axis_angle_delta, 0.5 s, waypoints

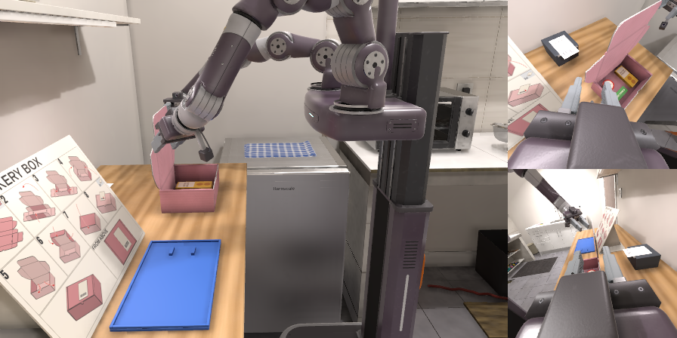R 574 -144 1149, 3 100 1, 100 -3 0, 39. L 535 196 1125, 53 -63 -57, -77 -64 0, 39. Base. Camera 329 1149 1378, -1 -95 -32, -100 2 -1

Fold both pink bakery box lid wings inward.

right position: 0.2 2.2 0.0; rotation: 0.19 0.24 0.95 0.1
left position: 3.5 -0.1 -2.5; rotation: 0.15 0.05 -0.99 34.0
base: 0.0 0.0 0.0
